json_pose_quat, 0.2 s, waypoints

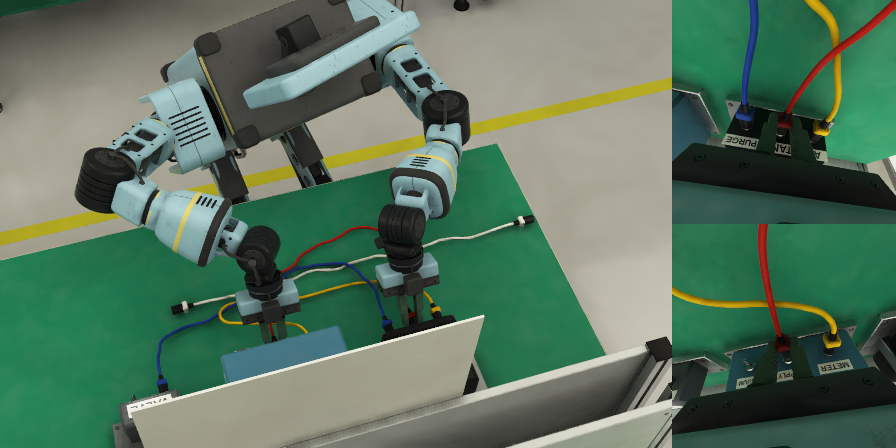R 631 -303 65, 46 -11 -88, 24 97 0, 18. L 710 -46 63, 44 -10 -89, 23 97 0, 18. Base. Camera 1422 -661 1712, -49 30 -82, 51 86 1
{"right": {"position": [0.631, -0.303, 0.065], "rotation": [0.241, 0.116, 0.963, -0.030], "gripper": 0.018}, "left": {"position": [0.710, -0.046, 0.063], "rotation": [0.231, 0.113, 0.966, -0.025], "gripper": 0.018}, "base": [0.000, 0.000, 0.000]}

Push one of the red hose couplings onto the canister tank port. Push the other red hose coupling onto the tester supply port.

{"right": {"position": [0.635, -0.305, 0.063], "rotation": [0.238, 0.117, 0.964, -0.027], "gripper": 0.000}, "left": {"position": [0.724, -0.045, 0.061], "rotation": [0.246, 0.111, 0.963, -0.026], "gripper": 0.000}}
